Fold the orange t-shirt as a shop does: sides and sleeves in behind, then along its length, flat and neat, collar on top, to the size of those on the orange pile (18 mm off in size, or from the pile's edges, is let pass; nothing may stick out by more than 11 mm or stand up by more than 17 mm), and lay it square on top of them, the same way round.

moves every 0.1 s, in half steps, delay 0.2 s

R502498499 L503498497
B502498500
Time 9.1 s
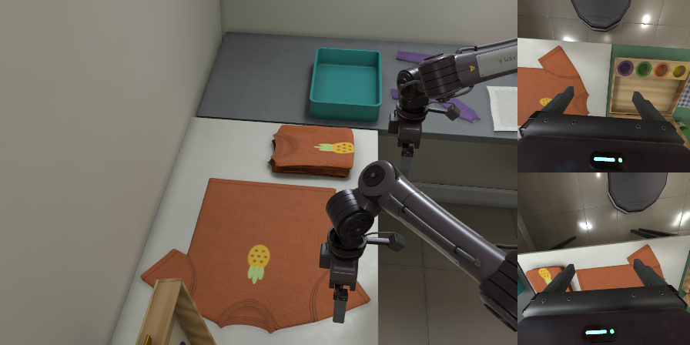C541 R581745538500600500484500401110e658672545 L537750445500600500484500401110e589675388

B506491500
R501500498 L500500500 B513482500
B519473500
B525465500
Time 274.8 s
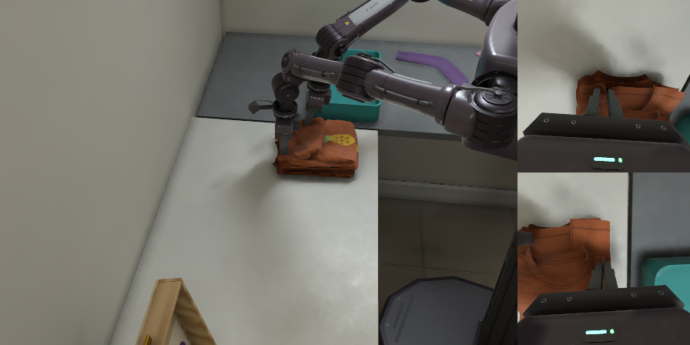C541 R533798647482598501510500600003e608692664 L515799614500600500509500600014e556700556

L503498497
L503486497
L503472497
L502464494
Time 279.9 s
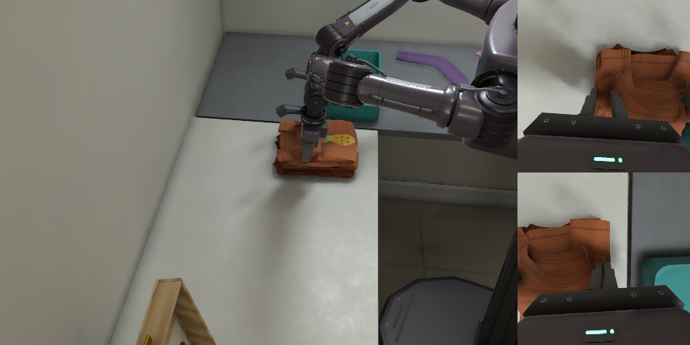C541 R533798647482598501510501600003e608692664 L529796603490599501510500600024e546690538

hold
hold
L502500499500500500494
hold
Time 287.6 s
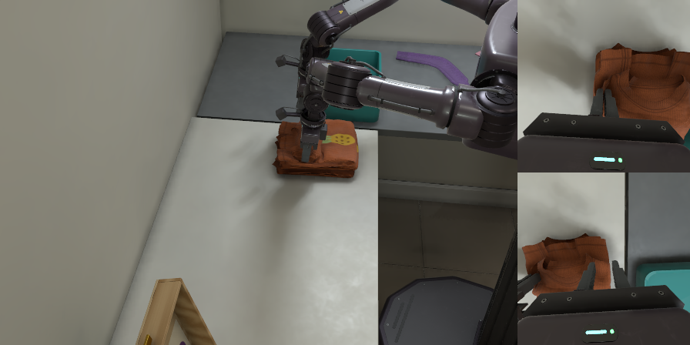C541 R528787647482598502510500600033e607687662 L529798603490599502509499600003e546691538

R505530497
R505530497
R505530497
R507528498
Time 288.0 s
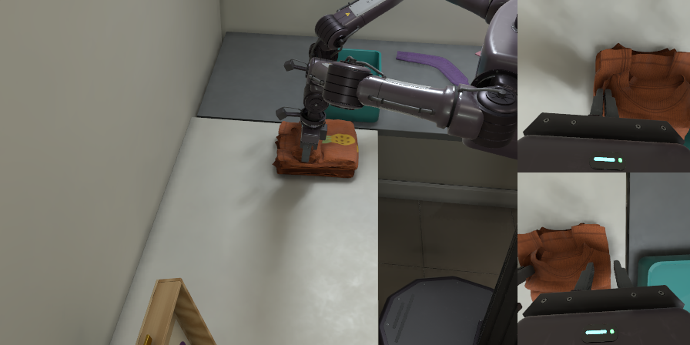C541 R533792646483598502510500600036e609689665 L529798603490599502509499600003e546692538

R505516497
hold
hold
R502500499500500500493
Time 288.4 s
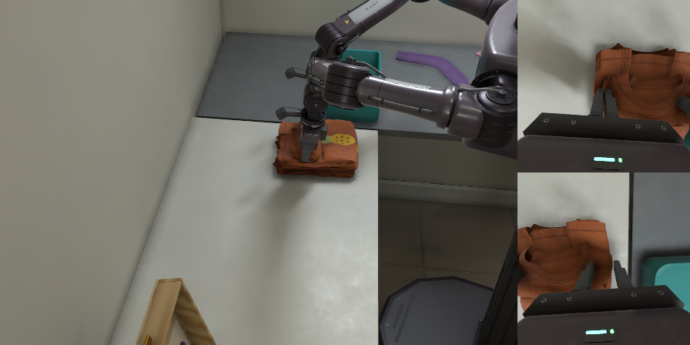C541 R533797646483598502510500600036e608692664 L529798603490599502509499600003e546692538

hold
hold
R501500498500500500496
R501500498500500500493
hold
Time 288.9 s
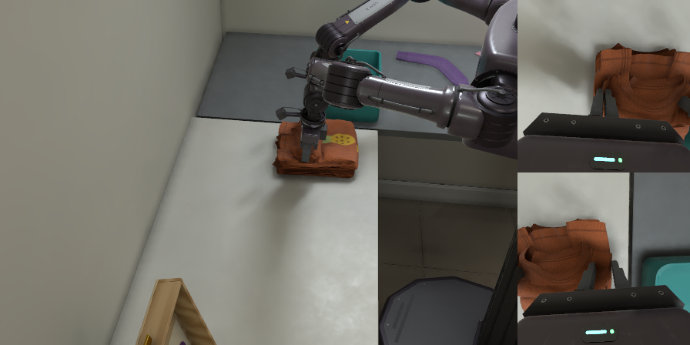C541 R533797646482598501510501600030e608692664 L529798603490599502509499600003e546692538

hold
hold
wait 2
R502500499502500501493
hold
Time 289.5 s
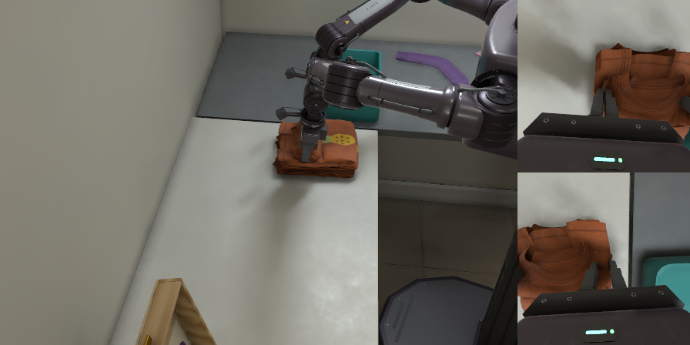C541 R533797646482598501510501600023e608692664 L529798603490599502509499600003e546692538

R501500498
hold
hold
R502500499501500498494
hold
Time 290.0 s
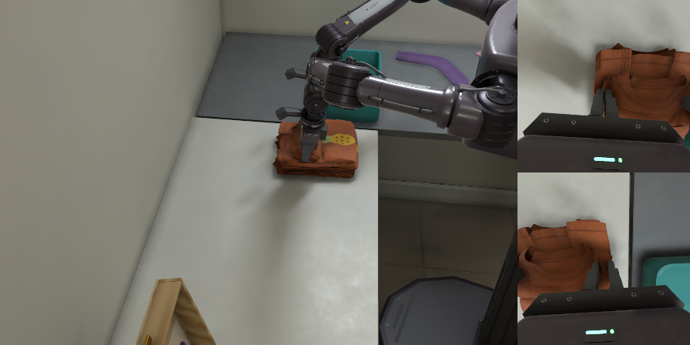C541 R533797646482598502510500600016e608692664 L529798603490599502509499600003e546692538

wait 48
R501500498500500500495
R501498498500500500495
R501498498500500500495
hold
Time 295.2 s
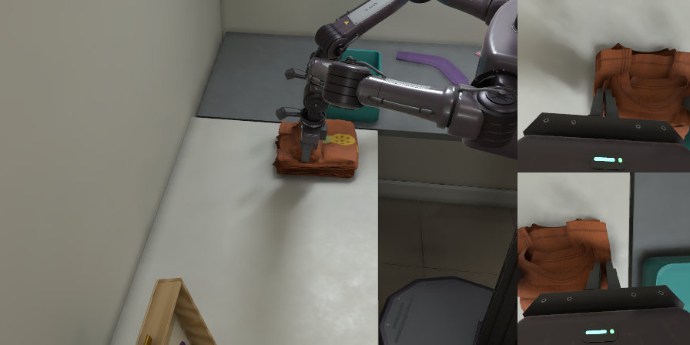C541 R533797646483599502510500600010e608692664 L529798603490599502509499600003e546692538

hold
R502500499
hold
R502500501500500500490
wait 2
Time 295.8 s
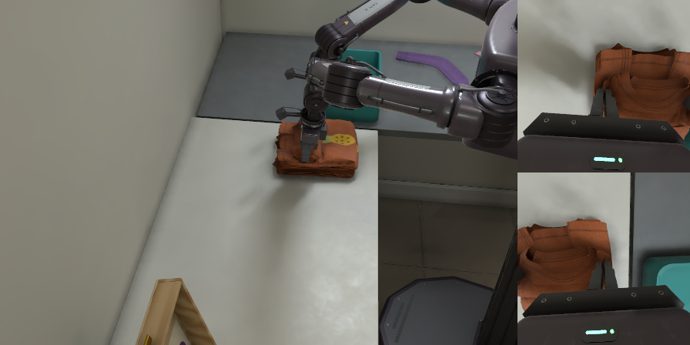C541 R533797646483599502510500600004e608692664 L529798603490599502509499600003e546692538

hold
hold
R502498499
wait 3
R500488500 L502492494
R498478499 L500480494
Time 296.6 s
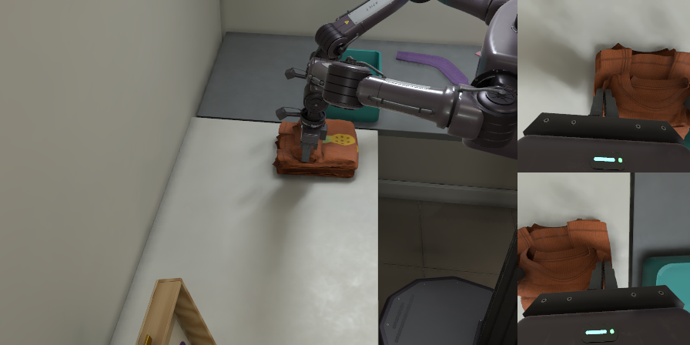C541 R533797646483599501510500600003e608692664 L529798603490599502509499600003e546692538

R499474498 L497472495
R497476497 L497470497
R490480499 L492476498
R483484502 L484482498
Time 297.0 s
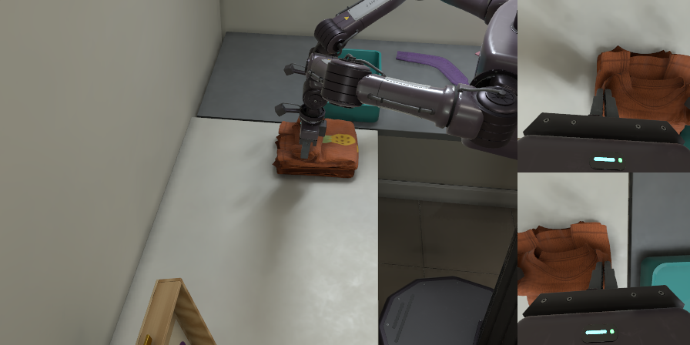C541 R533793646483599501510500600003e608690664 L528794603490599501509500600003e545689537

R479486501 L476486498
R477488500 L476490498
R481496501 L482498499
R485504500 L484504498
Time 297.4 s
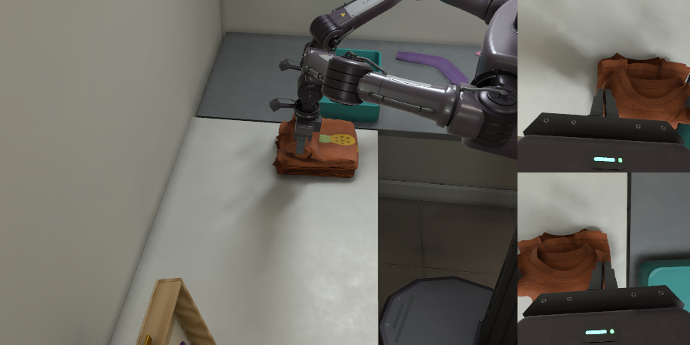C541 R528790646483599501510500600003e607689662 L524790603490599501509500600003e545687536

R485510500 L486508498
R485510500 L485508500
R485510502 L485510500
R487508501 L486510498
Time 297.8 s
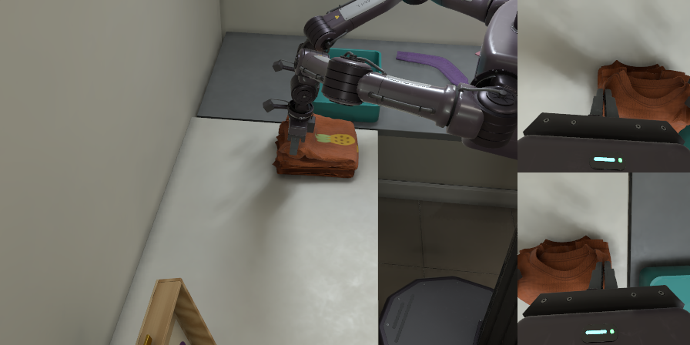C541 R524791646483599501510500600003e604691659 L520791603490599501510500600003e546688537

R494504500 L491504495
L499500498
hold
hold
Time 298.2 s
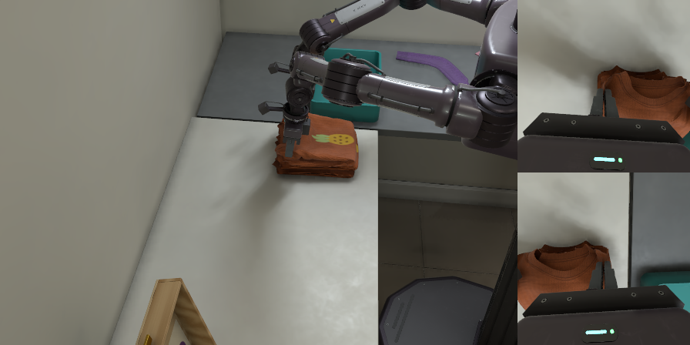C541 R522793647483599501510500600003e602693656 L518793603490599501510500600003e546690538

hold
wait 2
R501504498 L499504496
R498508499 L497508495
R498510499 L495510495
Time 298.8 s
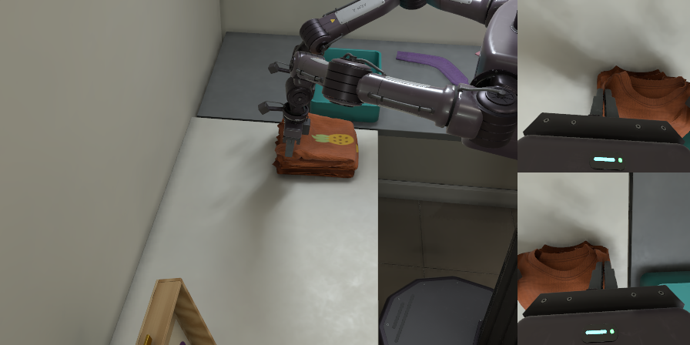C541 R522793647483599501510500600003e602693656 L518793603490599501510500600003e546690539

R498510499 L495508495
R498508499 L499508496
R501506498 L501506496
R502506499 L501506496
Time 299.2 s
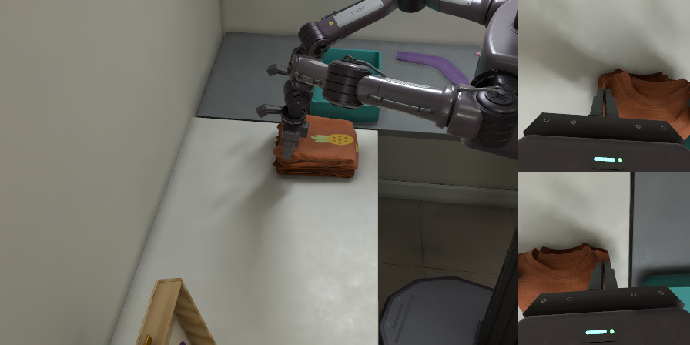C541 R520795647483599501510500600003e601695654 L516795603490599501509499600003e546691539

R502506501 L501506496
Le505500512
hold
hold
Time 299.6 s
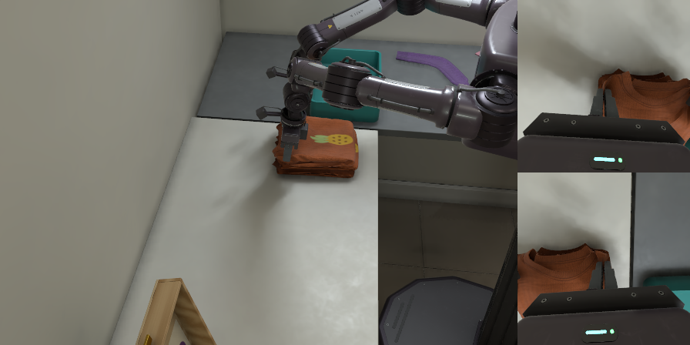C541 R520797647483599501510500600003e600696653 L516797602490599502509499600003e546692539

R504500499
hold
R500500500 L499500498
hold
R498498499 L499500498
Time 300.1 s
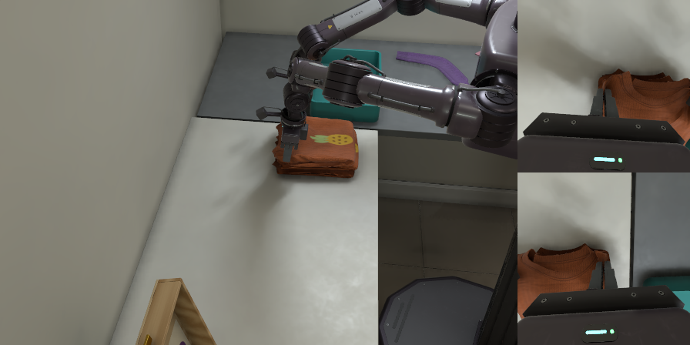C541 R520797647483599501510500600003e600696653 L516797602490599502510499600003e546691539

R498498499 L499500496
hold
hold
L501500498
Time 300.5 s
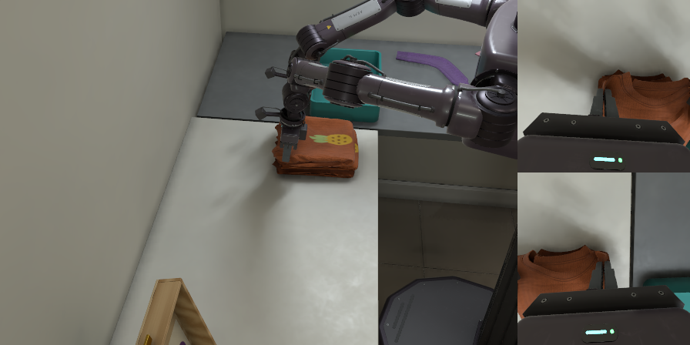C541 R519797647483599501510500600003e599696652 L516797602490599502509499600003e546692540

hold
hold
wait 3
R503500503502500501510 L502500494499500502510
R503500505502500501511 L500500492499500502511
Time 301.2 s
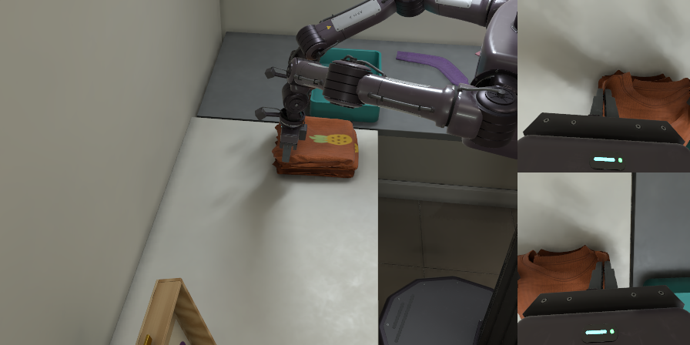C541 R519797647483599501510500600003e599696652 L515797602490599502509499600003e546692540

R503498505 L501498490
R504498507500500500514 L501498490498500499517
R503498505 L502498492
R503498503 L502498494
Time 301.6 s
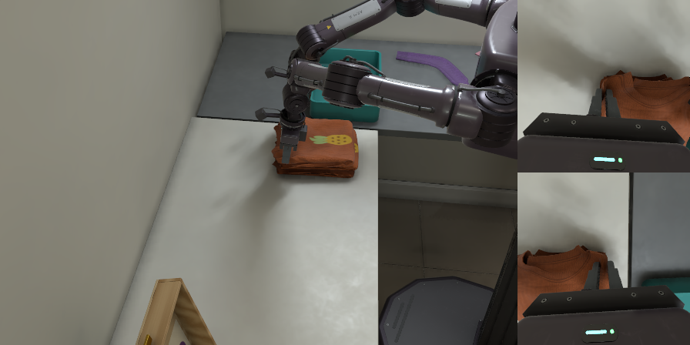C541 R519797648483599502510500600020e599696652 L515797601489599501509500600014e546691539

hold
R504496499 L503498497
hold
R502496499 L502496499
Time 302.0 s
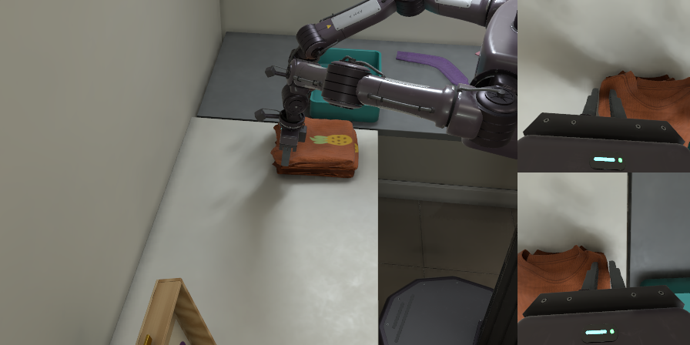C541 R519797649483599502510500600020e600696653 L515797600490599501510500600020e546691538

R502488499 L502488499
R504478499 L502478499
R504474499 L502474499
R504474499 L503474497
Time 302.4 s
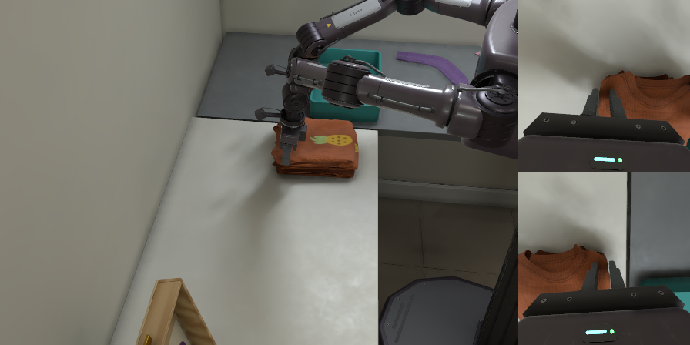C541 R519796649483599502510500600020e600696653 L515796600490599501510500600020e546691538

R505474497 L503474497
R502474499 L502476499
R502484499 L502486499
L502494499
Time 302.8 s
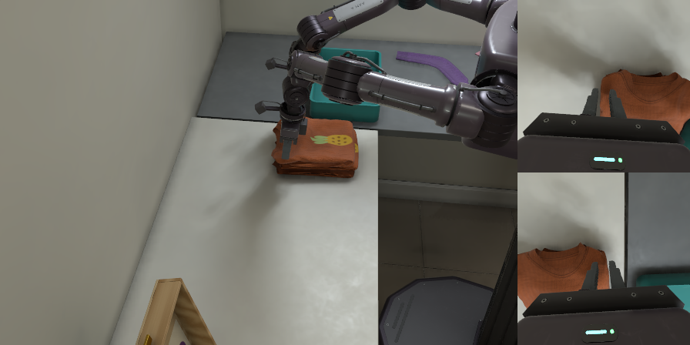C541 R519790649483598502510500600020e601692655 L515790600490599501510500600020e545687536

hold
R504498499
hold
R505498497500500500504 L504500499500500500503
R511500491499500496500 L511502505501500498500
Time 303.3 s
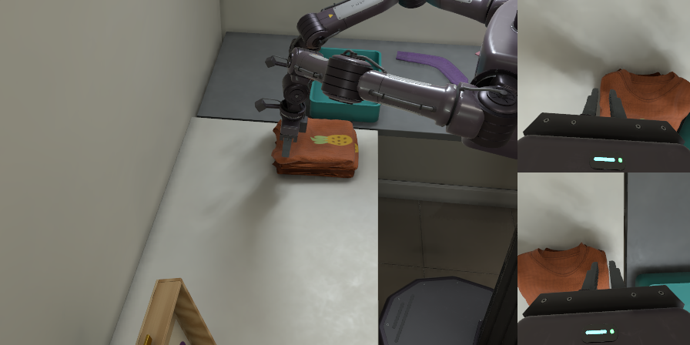C541 R519789649483599502510500600020e601691655 L515789600490599501510500600020e546686536

R519502484500500492507 L520504510501500496507
R522504481499500489500 L524504513500500494500
R522504479499500489504 L525504515500500494503
R522506479499500489500 L523504515500500494500
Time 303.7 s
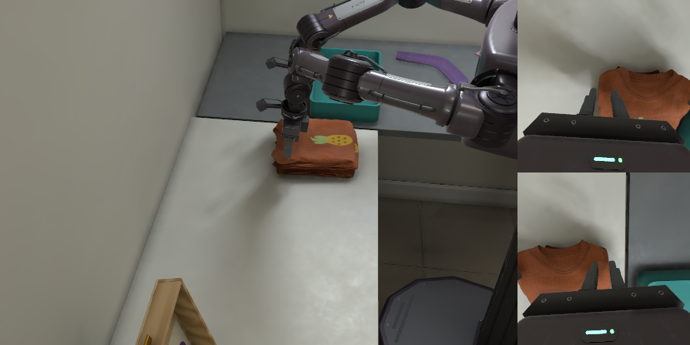C541 R521789647486599502510500600026e600691654 L517790601491600501510500600027e546687537

R522506481498500491500 L522506512500500494500
R518512488500500494500 L517512507
R514520495 L513520499
R511524499 L509524496
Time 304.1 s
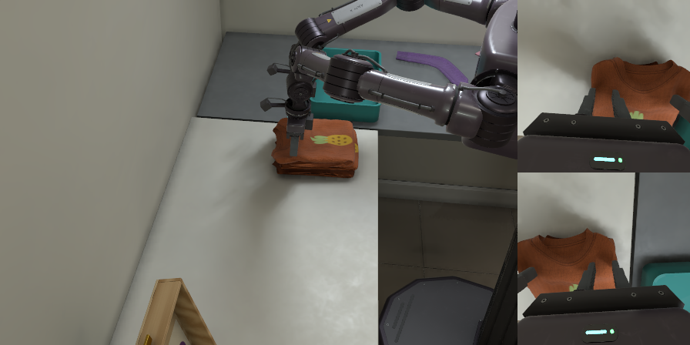C541 R525791643494600500510500600030e599692652 L522791605496600501510500600030e547689540

R509522498 L509522498
R507516498 L506516500
R506512500 L505512497
R504508499 L503510497
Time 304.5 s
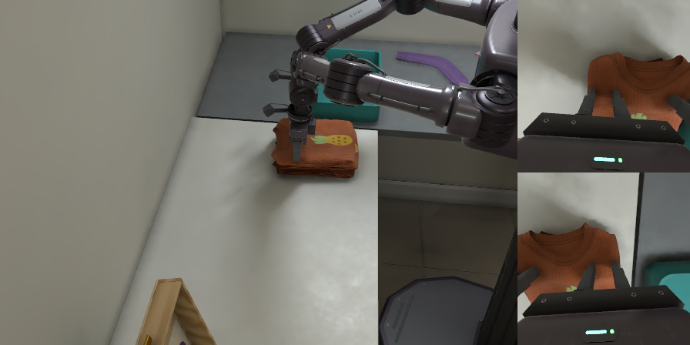C541 R527796643495600501510500600030e599695651 L524796605497600501509500600030e547692541

R504508499 L502508499
L504506499
R504500499 L505502497
R502486499 L505488497
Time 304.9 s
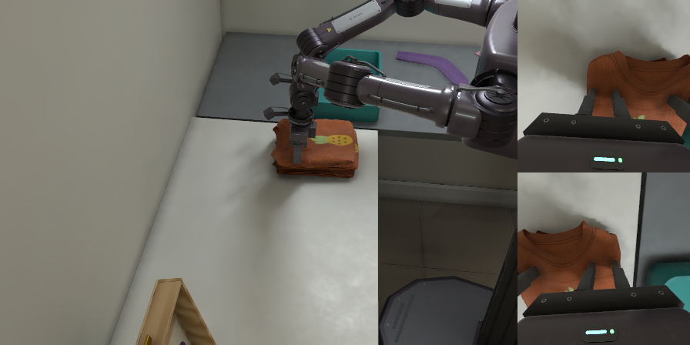C541 R528798643495600500510500600030e599696651 L524798605497600501509500600030e547693542

R502472499 L504474499
R502462499 L502464499
R504462499 L503464497
R504476499 L503478497
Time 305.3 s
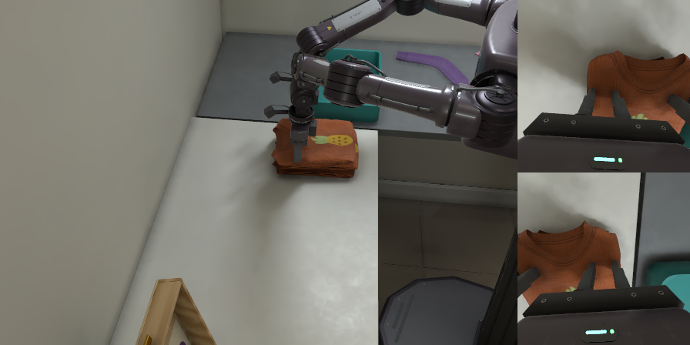C541 R528796643495600501510500600030e599694652 L524796605497600501510500600030e547692541

hold
hold
hold
R507492504500512500500e498494499 L504490493500486500500
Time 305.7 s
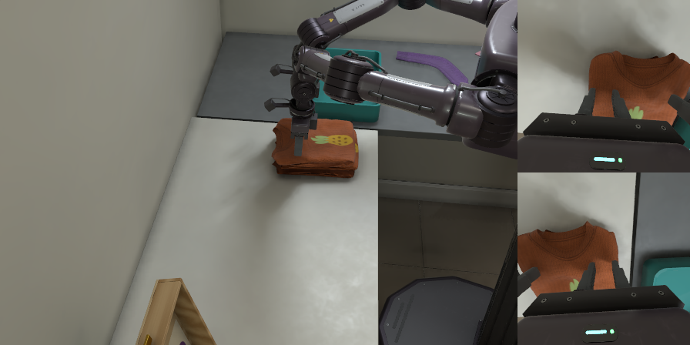C541 R528791643495600501510500600030e600691653 L524791605497600501510500600030e547689540

R512482509500526500503 L508482488500474500503
R511478511500532500500 L508478486500470500500
R513480512498530499504 L508480486500470500504e497490489
R513482514498530499500 L508482486502470501500
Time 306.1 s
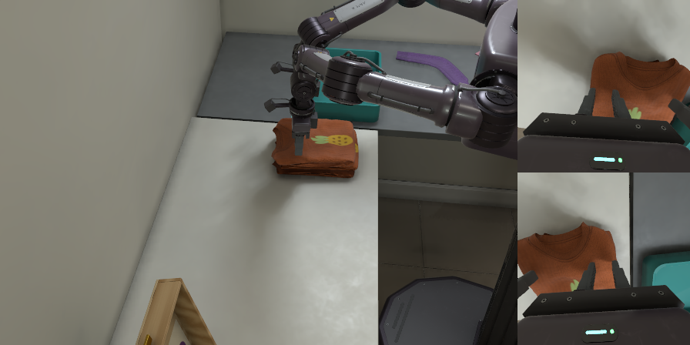C541 R528789644495600501519500598030e601690654 L525790604497600500500500600030e546689538

R511480513500532500500 L508480486501470498504
R511480511500530500500 L508480486501468498500
R511480511498530499503 L510482486500468500500
R512484508499532498500 L509484490500468500500
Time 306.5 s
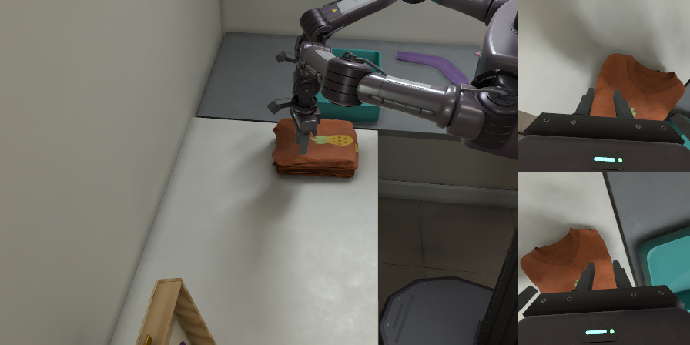C541 R531785647496600501542501591034e603689657 L526785601497600500477499597036e545687534

R511486499501534498500 L509486496501468498503
R511490497500534500500 L509490498501466498500e502496507
R509490496498534499504 L511490499500466500500e503488505
R511488497498534499500 L513488499500466500500e503490505
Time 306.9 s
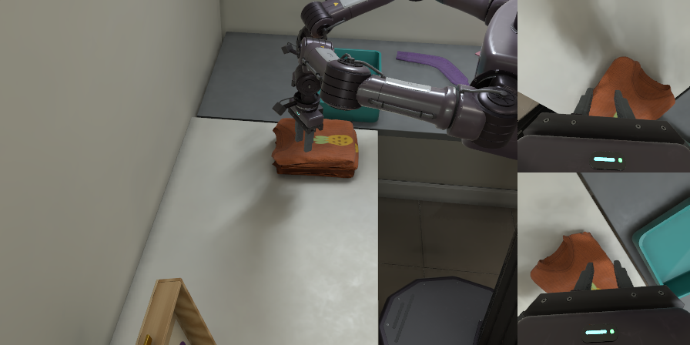C541 R532782649497600502563501578037e604688659 L528782599498600500453499588039e544687531

R511488497500534500500e499496498 L511488499500466500503
R511488497501534498500e497494495 L509488498501466498500e501496502
R509488496499534498503e495492495 L511488497501466498500e503488503
R511488497498534499500e497488495 L509488498500466500500
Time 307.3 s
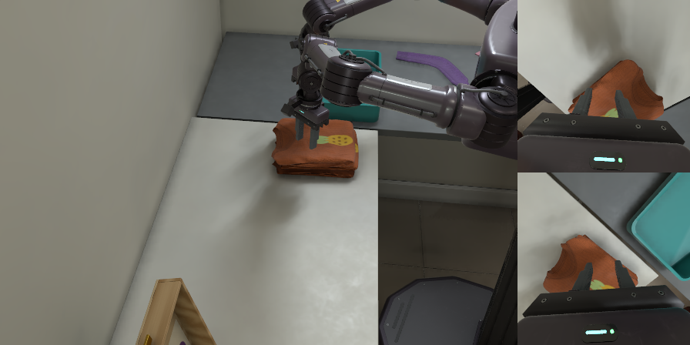C541 R534780648497600501581501559041e606688661 L529780600498600499432499573042e544685532

R511488497500532500500e497488495 L511488499500466500503
R508492492500530500500e495496495 L510492503500468500500e503496505
R506494487498530499503 L507494506502472501500e505490512
R506496487498528499500e492500492 L506496508502472499500e505498514
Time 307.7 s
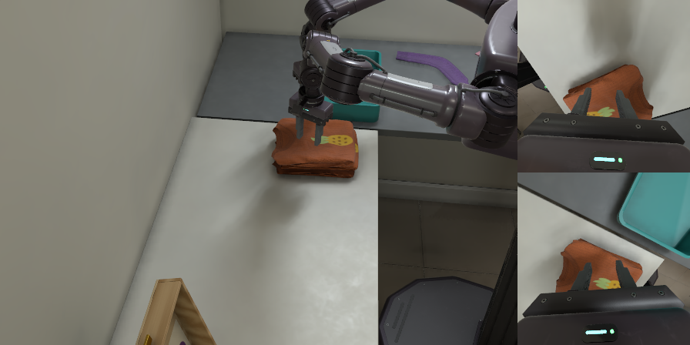C541 R536777648499600501593501536044e607685661 L531778600499600499415499552045e544683531

R506496487501528498500e494492490 L508496508501472498503
R506496487501528498500e492498490 L508496508500472500500
R506496487498528499503 L506496508500472500500
R506496487498528499500 L506496508501472498500e504504516
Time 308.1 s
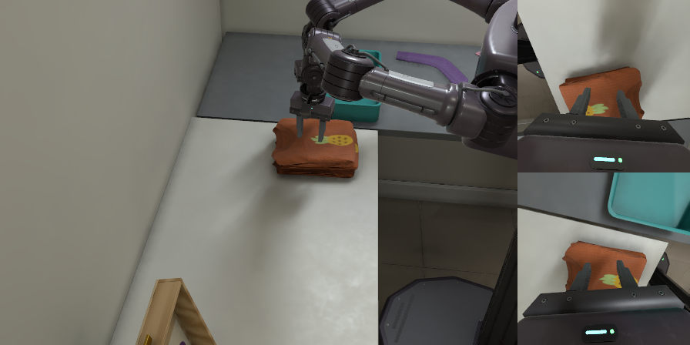C541 R537777646499600501599501517047e606684661 L532777601499600500406499535049e545682533

R505496489500526500500e494500492 L507496506500474500500e506492514
R504496493500516500500 L505496504502484501500e505492512
R504496495
L501498498500500500500
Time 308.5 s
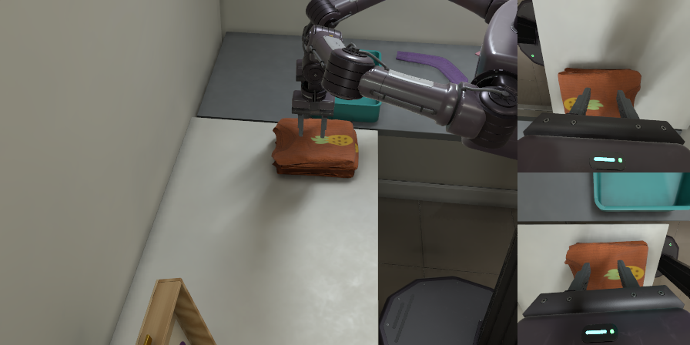C541 R537776643500600500600500493050e606684661 L533776604500600500401500511048e546682535

L501500498
hold
R501502502500500500493 L499502496500500500494
R492514512501500502500 L485512486
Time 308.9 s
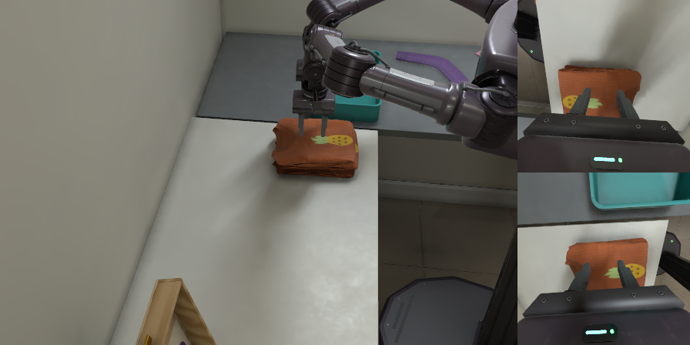C541 R537776643500600500600500491050e606684661 L534776604500600500400500509048e546681535

R482526522501500504485 L469526475500500500487
R476534527501500504500 L460534471
R476536529501500504490 L458536470500500500480
R476534529501500504500 L460534471
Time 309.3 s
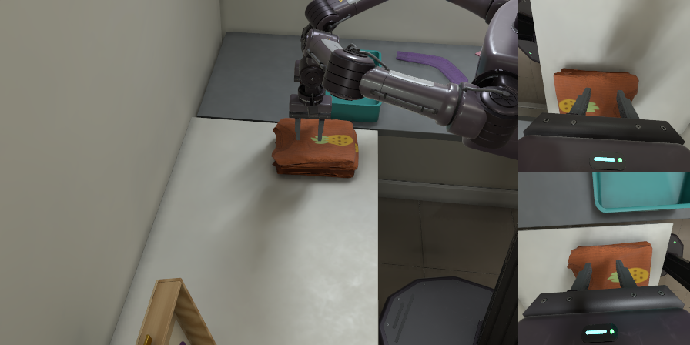C541 R535779646498600500600502491038e605686660 L530779601500600500400500509048e545683533

R478532527501500504500 L466534472
R485532519501500504500 L473532478
R489532511 L483532487
R492532508 L488534492
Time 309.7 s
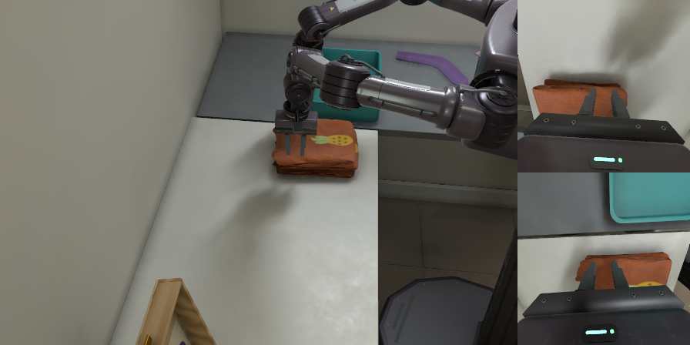C541 R530786651496600500599504490028e602691657 L522786596500600500400500509028e544687531

R494532507 L489532495
R498526501 L493526496
R501520498 L501520498
R502516499 L504518499
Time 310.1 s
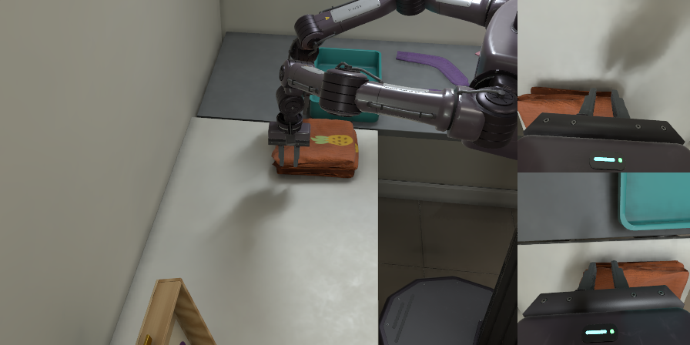C541 R527794654495600501599505490028e600697653 L517794593500600500400500509028e544692532

R505514497 L504516501
R505508495 L503508503
R504502493 L502502507
R502498492 L502498509
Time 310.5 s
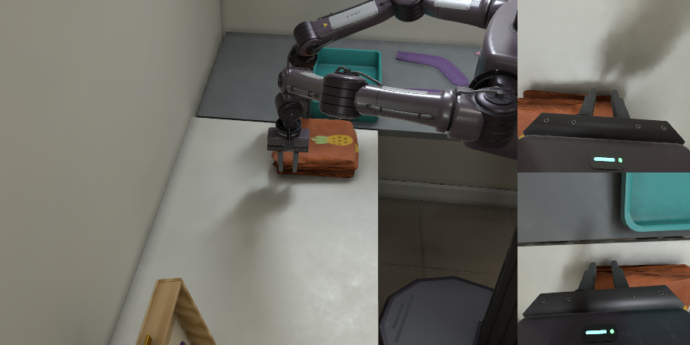C541 R526799654495600501599505491028e599700652 L517799594500600500400500509028e544695533

R505498491 L504498507
R505498491500500500497 L504498507
R503496490 L504498507500500500497
R503498490 L502498507
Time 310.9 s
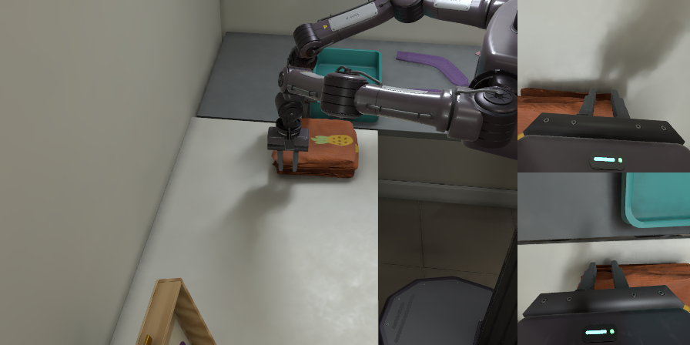C541 R526800653495600501599505491028e599700651 L517800595500600500400500509028e545695535

R504498493500500500496 L502498507
R504498493500500500508 L503498505
hold
hold
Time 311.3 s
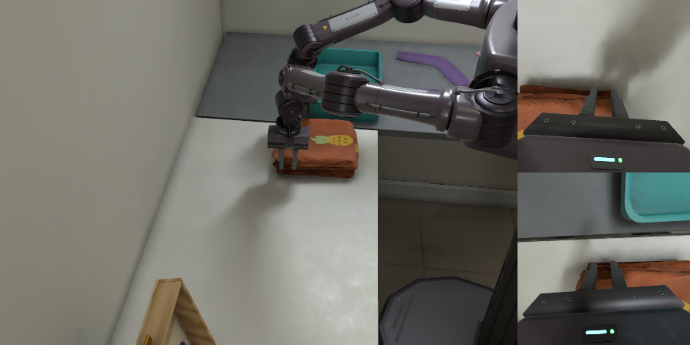C541 R526800651495600501599505490024e599700651 L517800597500600500400500509025e545696537

R504498499
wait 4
R506498500
hold
hold
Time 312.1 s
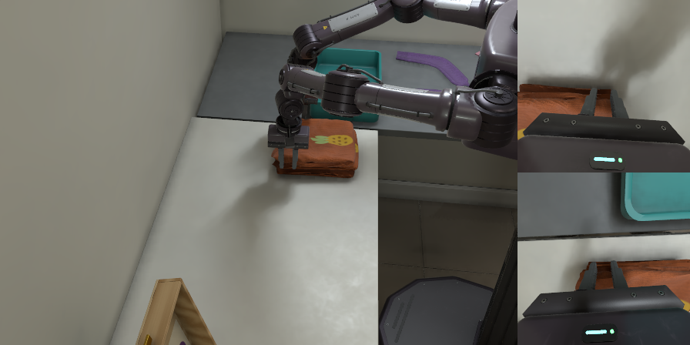C541 R526800651495600501599505490026e599700651 L517800598500600500400500509025e545696537

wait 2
R505498504 L502498492
R504496507 L501496488e500494500
R506496510 L501496488
R506494508 L501494488
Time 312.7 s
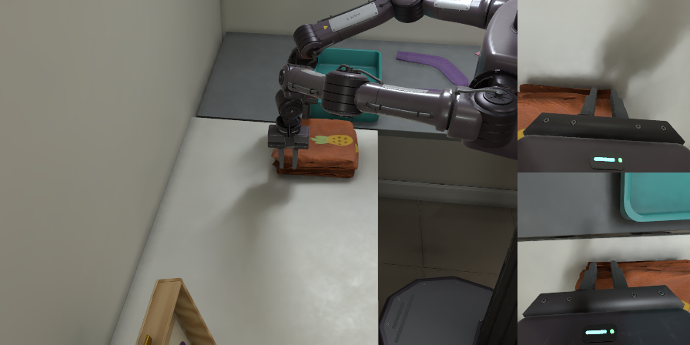C541 R526800651495600501599505491026e599700651 L517800598500600500400500509025e545696537

R505486504 L503484490
R506476500 L505474495
R507470498 L507470498
R507470496 L509470498
